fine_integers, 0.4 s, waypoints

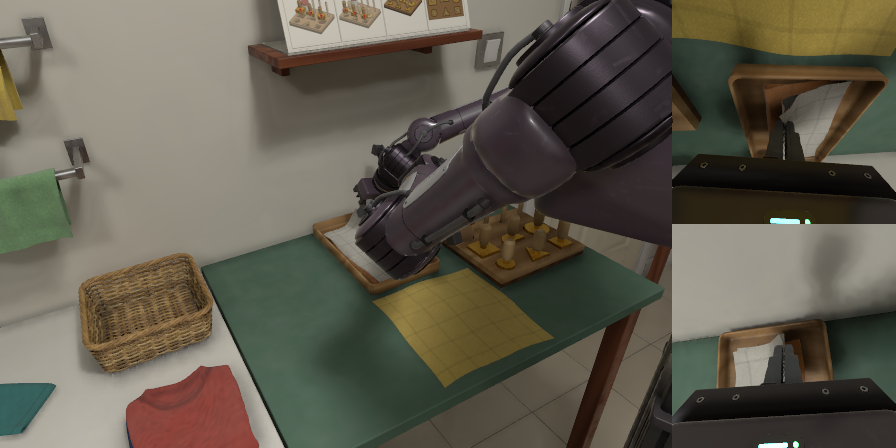R 614 -264 55, 56 -9 -82, -42 -88 -20, 2. L 449 -183 55, 45 -9 -89, 44 89 13, 2. Base. Camera 17 622 648, 53 -68 -51, -80 -59 -4
61365,-26377,5470,-28483,7384,-9134,196,44853,-18294,5482,6418,25837,272,229,0,0,0

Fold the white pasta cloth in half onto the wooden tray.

60996,-27117,3853,-28357,7405,-9174,38,44480,-18989,3970,6460,25865,402,0,5,-7,-2
